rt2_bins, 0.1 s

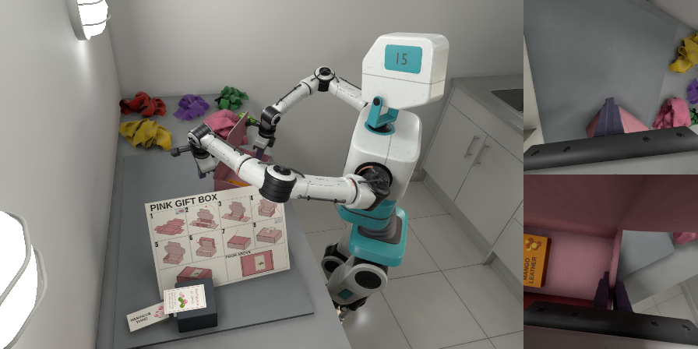R 523 -98 911, 18 -1 -98, 0 -100 1, 9. L 623 220 1050, 21 -35 -92, 71 -59 38, 0. Base. Camera 95 1170 1932, 24 -74 -63, -94 -35 6

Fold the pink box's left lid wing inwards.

0 128 128 128 128 129 128 242 122 126 128 126 117 135 255 128 128 128
